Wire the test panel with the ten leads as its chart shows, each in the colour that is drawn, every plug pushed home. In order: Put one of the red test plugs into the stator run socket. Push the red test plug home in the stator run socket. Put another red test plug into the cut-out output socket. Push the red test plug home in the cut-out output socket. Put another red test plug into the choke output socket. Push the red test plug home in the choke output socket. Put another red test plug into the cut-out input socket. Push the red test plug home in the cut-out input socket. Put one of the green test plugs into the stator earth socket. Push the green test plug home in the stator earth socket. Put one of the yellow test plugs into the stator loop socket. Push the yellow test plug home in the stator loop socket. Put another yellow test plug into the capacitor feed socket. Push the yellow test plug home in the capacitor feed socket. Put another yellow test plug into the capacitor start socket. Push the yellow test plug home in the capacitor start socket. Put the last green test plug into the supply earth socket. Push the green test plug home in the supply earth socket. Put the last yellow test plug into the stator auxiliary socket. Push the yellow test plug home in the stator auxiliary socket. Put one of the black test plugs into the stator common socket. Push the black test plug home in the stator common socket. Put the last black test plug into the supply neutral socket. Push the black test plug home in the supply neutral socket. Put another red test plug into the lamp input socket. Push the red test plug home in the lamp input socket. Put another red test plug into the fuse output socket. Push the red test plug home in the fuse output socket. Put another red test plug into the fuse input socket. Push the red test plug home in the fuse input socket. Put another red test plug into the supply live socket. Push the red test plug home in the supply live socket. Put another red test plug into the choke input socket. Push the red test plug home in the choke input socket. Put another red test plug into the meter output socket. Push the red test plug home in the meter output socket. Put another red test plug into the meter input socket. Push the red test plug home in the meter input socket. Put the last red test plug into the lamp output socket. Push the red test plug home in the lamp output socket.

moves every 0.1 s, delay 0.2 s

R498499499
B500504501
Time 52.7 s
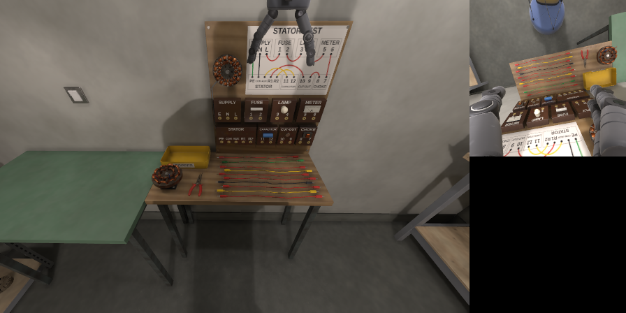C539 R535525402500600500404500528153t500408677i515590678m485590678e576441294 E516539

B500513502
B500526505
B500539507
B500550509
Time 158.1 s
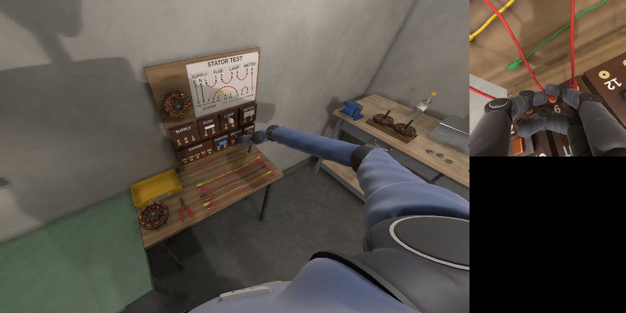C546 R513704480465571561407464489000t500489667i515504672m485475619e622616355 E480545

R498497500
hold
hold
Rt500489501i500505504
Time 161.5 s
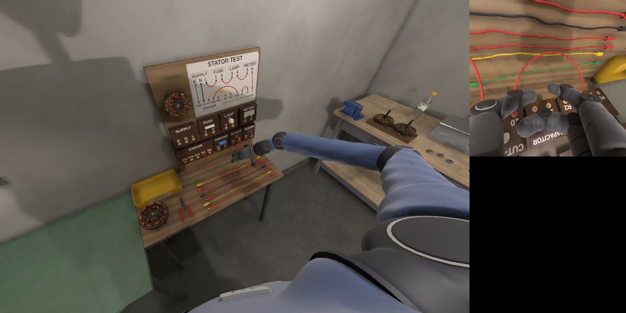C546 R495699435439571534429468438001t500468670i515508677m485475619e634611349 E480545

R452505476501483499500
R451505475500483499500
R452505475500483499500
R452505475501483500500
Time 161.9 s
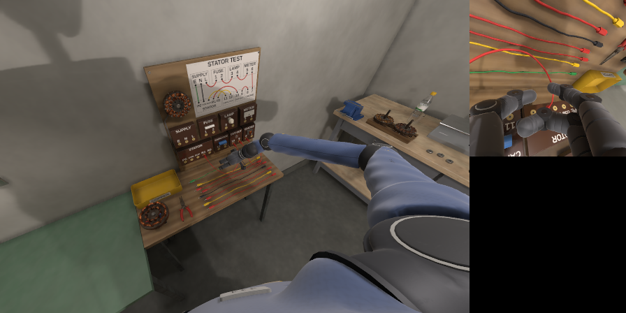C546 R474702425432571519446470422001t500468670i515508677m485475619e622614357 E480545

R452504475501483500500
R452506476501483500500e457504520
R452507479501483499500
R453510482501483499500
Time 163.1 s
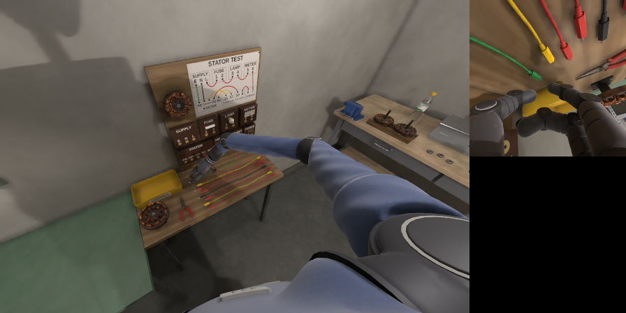C546 R431719415432572482496472404001t500468670i515508677m485475619e575620373 E480545

hold
hold
R499499498
hold
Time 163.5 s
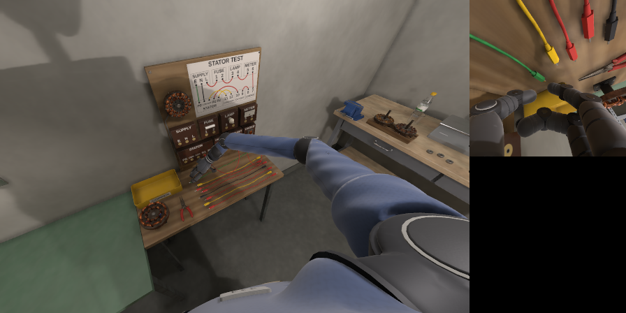C546 R431720416432571482496472404001t500468670i515508677m485475619e574620373 E480545

hold
R500500498
hold
hold
hold
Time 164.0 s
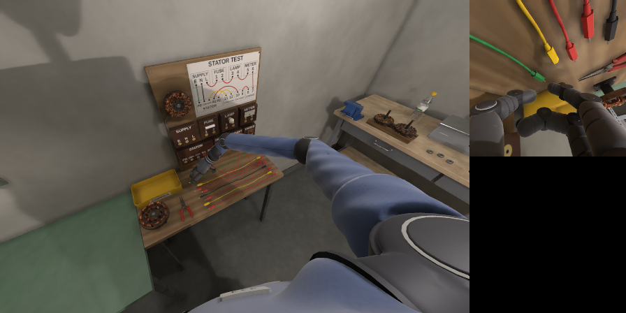C546 R431720415432572482496472404001t500468670i515508677m485475619e575620373 E480545

Rt500495500i500492494
hold
Ri500492494
Ri500495496
hold
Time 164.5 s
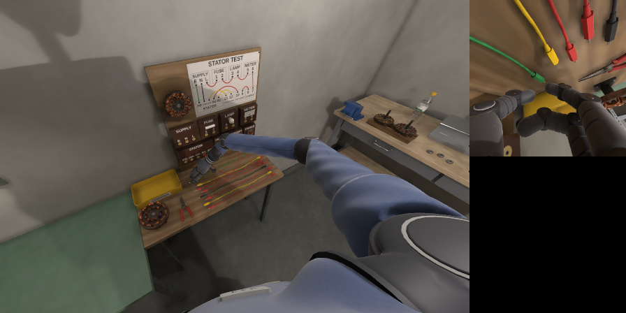C546 R431720415432571482496472404002t500465670i515503673m485475619e575620373 E480545

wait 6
R499498499
hold
hold
R500499499
hold
hold
R499505499500499500500
R498511499500499501500
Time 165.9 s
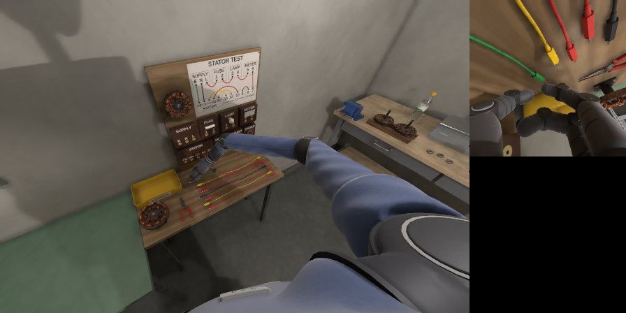C546 R431720415432571482496472404000t500463670i515498669m485475619e574620373 E480545

R497514499
R498513499
R499510499500500500500
R500507499
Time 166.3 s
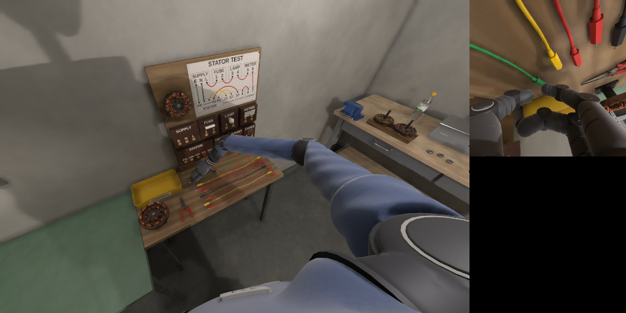C546 R430724416432571482497472404000t500463670i515498669m485475619e572622372 E480545

R499503499
R500501499500500500500t500500499
Rt500501499
hold
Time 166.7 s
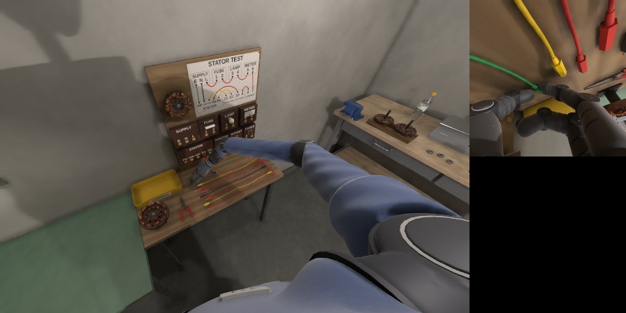C546 R430728416432571481497472404000t500464669i515498669m485475619e571623372 E480545

Rt500513499i500500501
R500500499t500517501i500501502
Rt500516501
Rt500517499
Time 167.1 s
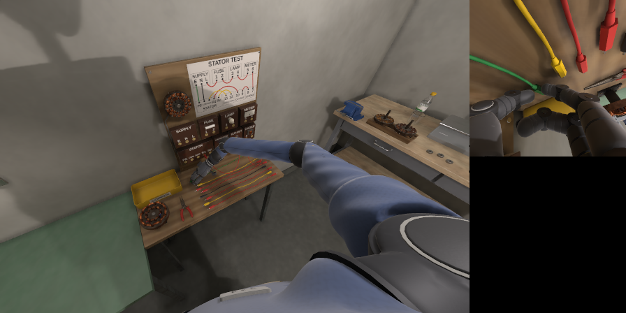C546 R430728416432570481497472404000t500471668i515498669m485475619e570623372 E480545

Rt500520495
Rt500523491i500496498
Rt500523490i500490494
Rt500523490i500483490
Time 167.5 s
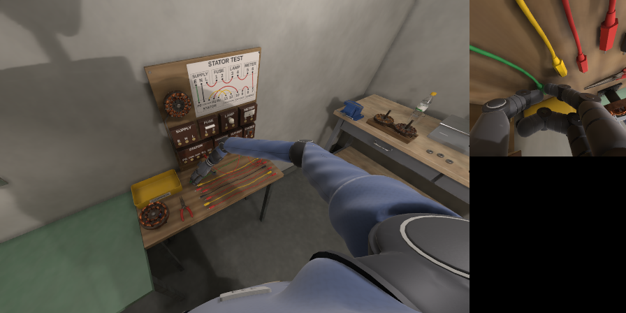C546 R430727416432570481497472404000t500484671i515504672m485475619e570623372 E480545

Rt500522490i500482490
Rt500520490i500482490
Rt500516492i500482490
Rt500511494i500482490
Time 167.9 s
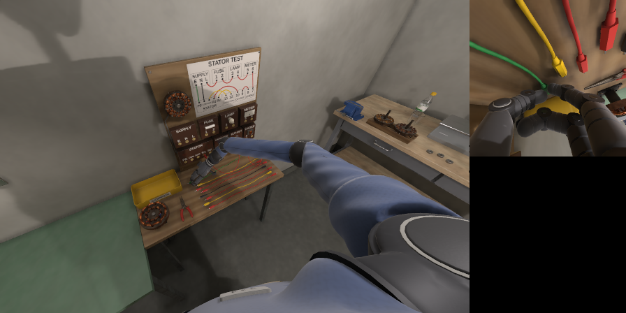C546 R430728416432570481497472404000t500488672i515508673m485475619e570623372 E480545

Rt500506495
hold
hold
R500499499
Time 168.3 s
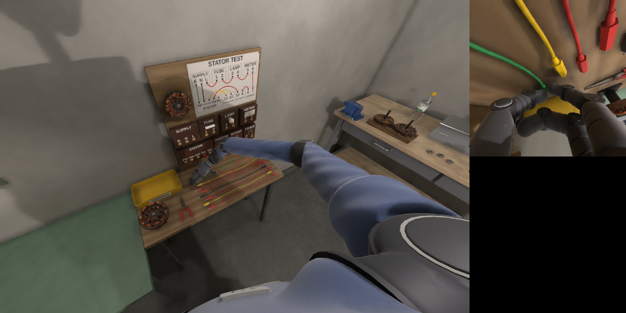C546 R430728416432570481497472404000t500488673i515508672m485475619e570623372 E480545

hold
R500498499
R500497499
R500496499
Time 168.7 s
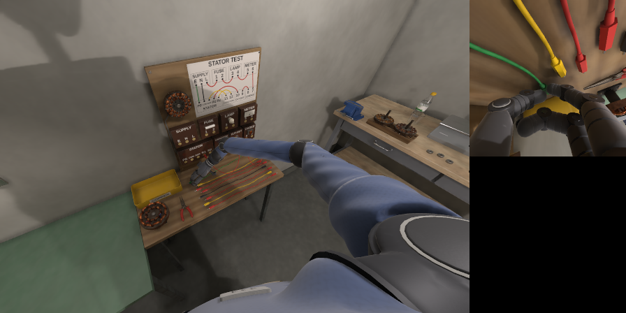C546 R430728416432570481497472404000t500486672i515507672m485475619e571623372 E480545

R500495499t500504497
R500493499t500503497i500484491
R499492499t500503497
R499493498i500486491
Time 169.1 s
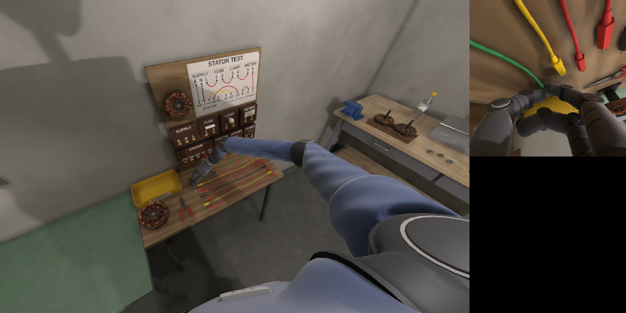C546 R430726416432571481497472404000t500484673i515504671m485475619e571623372 E480545

Rt500509496i500487492
Rt500512495i500487492
R499499499
hold
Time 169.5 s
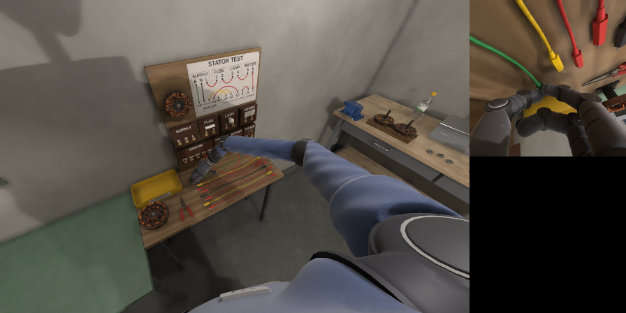C546 R430725416432571481497472404000t500481673i515500668m485475619e572622372 E480545

R499502499
R500505499
R500506498
R500504499
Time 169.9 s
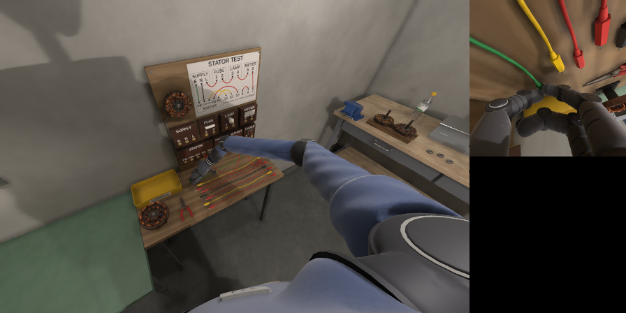C546 R430726416432570481497472404000t500481673i515500668m485475619e571622372 E480545

R500502499t500511495i500487492
Rt500513494i500486491
Rt500516494
Rt500519492i500485490
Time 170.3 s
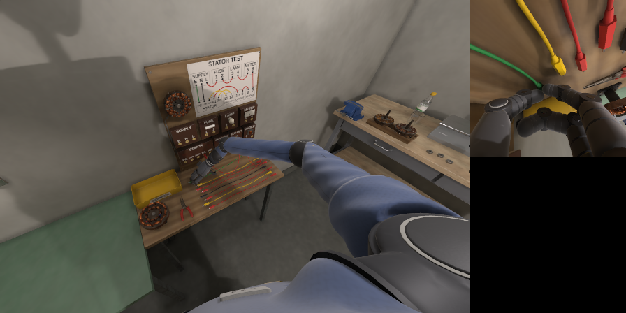C546 R430727416432570481497472404000t500481673i515500668m485475619e571623372 E480545

Rt500501497i500497501
Rt500487500i500494501
Rt500488499i500491500
Rt500488498i500490499
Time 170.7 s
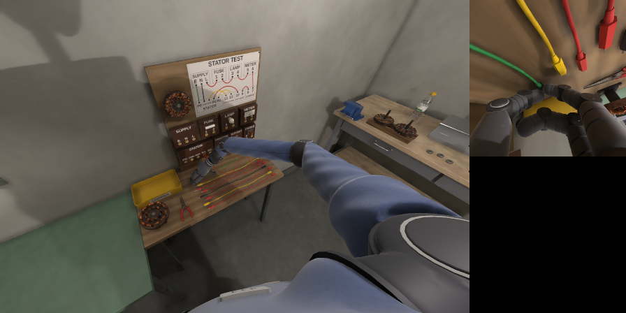C546 R430727416432570481497472404000t500481673i515500669m485475619e570623372 E480545

Rt500489498i500492498
Rt500489498i500495497
Rt500489499i500501497
Rt500495501i500509500
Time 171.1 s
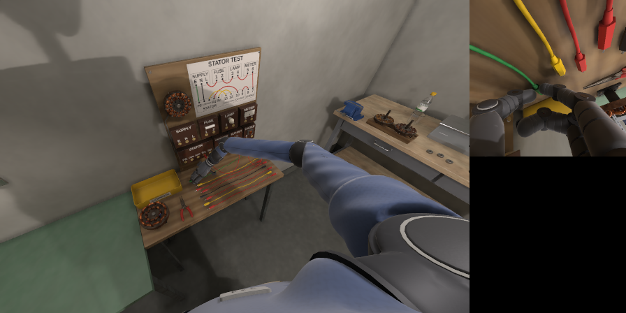C546 R430727416432570481497472404000t500466671i515493670m485475619e571623372 E480545

Rt500497500i500509500
Rt500498499i500504501
Rt500498499
Ri500498501
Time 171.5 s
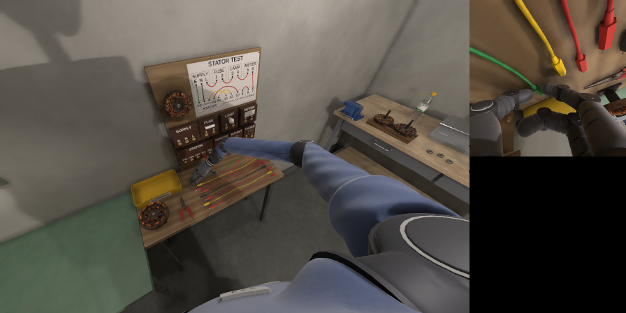C546 R430727416432570481497472404004t500461670i515499668m485475619e571623372 E480545

hold
R500498499
R500492499t500498500
R499485499
R499484498
R499487498
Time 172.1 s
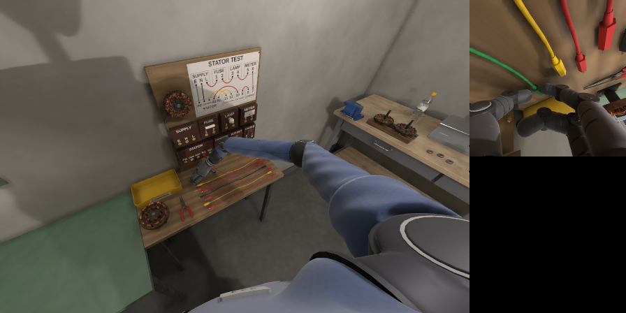C546 R430727416432571481497472404004t500460669i515498669m485475619e571623372 E480545

hold
R499496499
hold
hold
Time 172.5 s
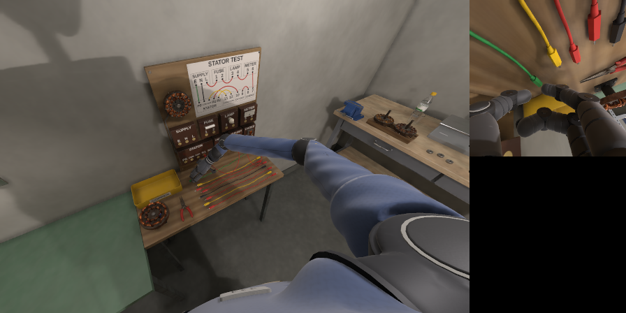C546 R430722416432571481497472404005t500459669i515498669m485475619e573621372 E480545

hold
R498505501
R497511503
R497513502500499500500
R499510501
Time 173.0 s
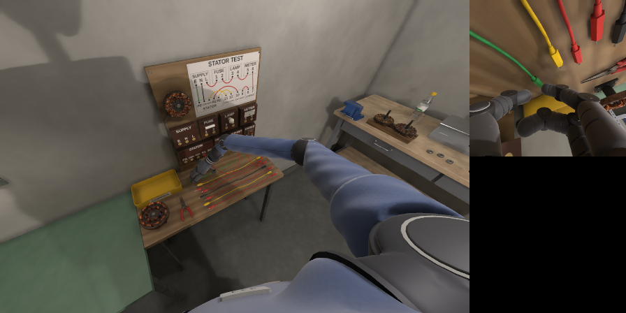C546 R430723416432570481497472404005t500459669i515498669m485475619e572621372 E480545

R500505499
R500501498
hold
Rt500499500
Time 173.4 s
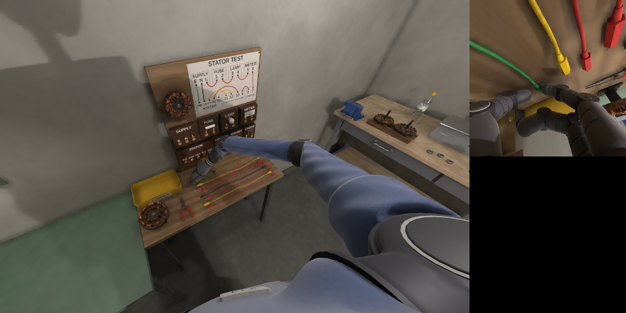C546 R429727417432570480498472404005t500459669i515498669m485475619e569623372 E480545

Rt500506500
Rt500519499
Rt500518499
hold
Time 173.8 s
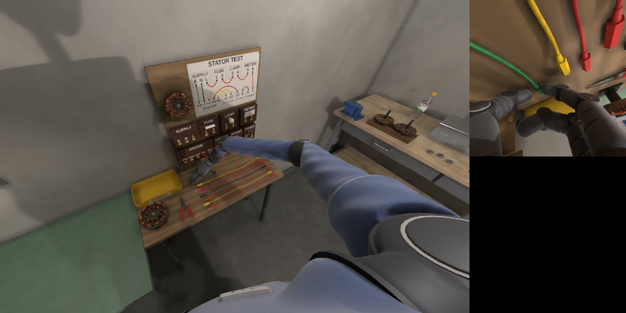C546 R429727417432570481498472404002t500462669i515498669m485475619e569623372 E480545

Rt500505499
Rt500505499i500500499
Rt500504499i500499499
Ri500498498
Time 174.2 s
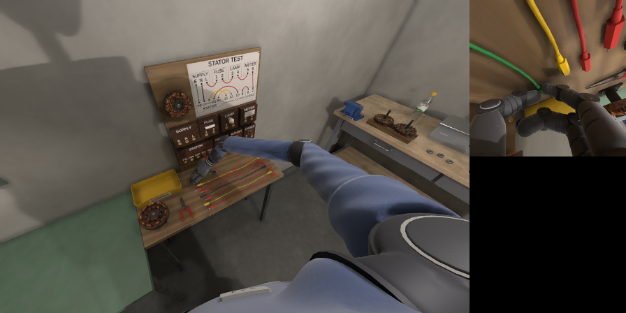C546 R429727417432570480498472404000t500476668i515499670m485475619e569623372 E480545

Ri500495497
Ri500493496
Ri500491496
Ri500490496
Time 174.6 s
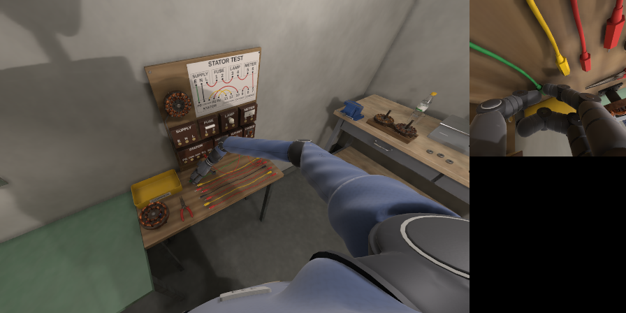C546 R429728417432570480498472404000t500477668i515500669m485475619e569623372 E480545

hold
hold
R500498499i500500499
Ri500500498
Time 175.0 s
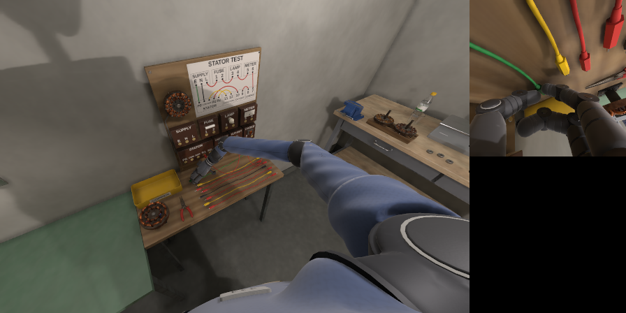C546 R429727417432570480498472404000t500476669i515498670m485475619e569623372 E480545

R499497499i500500497
Ri500498497
Ri500496497
Ri500493498
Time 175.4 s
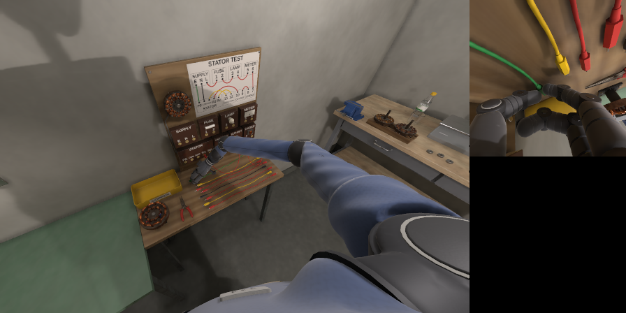C546 R429727417432570480498472404000t500478668i515500668m485475619e569623372 E480545

hold
hold
Rt500511500i500498500
Rt500517498i500498499
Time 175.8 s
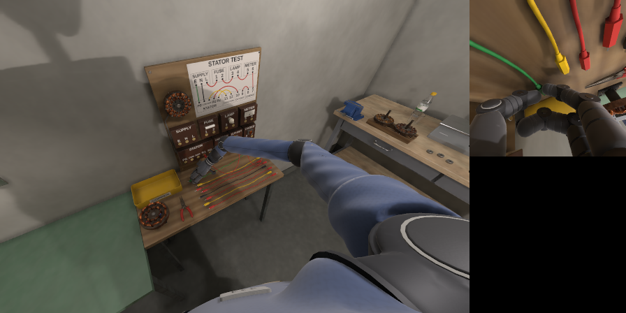C546 R429727417432570480498472404000t500477669i515499669m485475619e569623372 E480545

Rt500516498i500497498
Ri500492495
Ri500485492
Ri500483490
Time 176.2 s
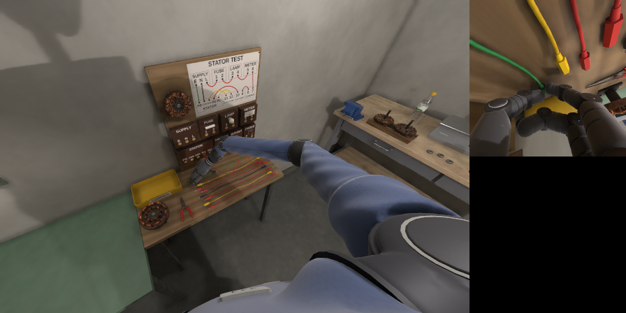C546 R429727417432570480498472404000t500484672i515504672m485475619e569623372 E480545

hold
hold
hold
R500498499
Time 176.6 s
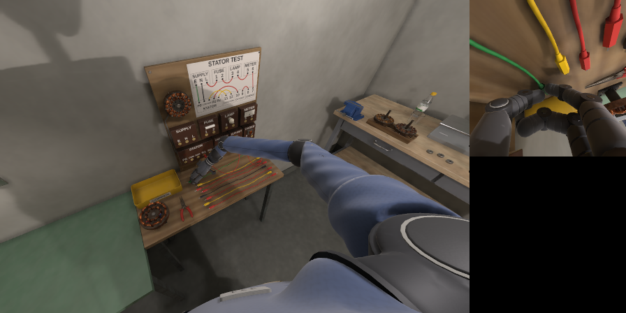C546 R429727417432570480498472404000t500483672i515504672m485475619e569623372 E480545

R500497499
R500496499
R499496499
R499496499
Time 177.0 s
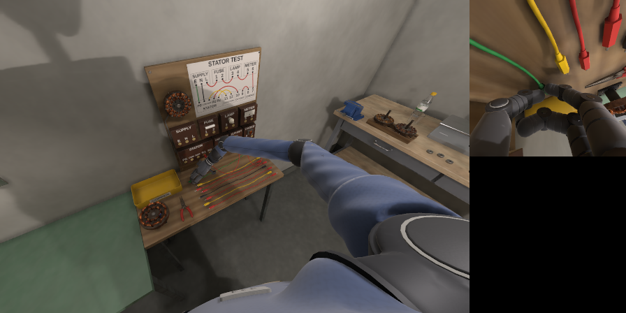C546 R429727417432570480498472404000t500483672i515503672m485475619e569622372 E480545

R499496498
R500494498
R500492499
R500493500
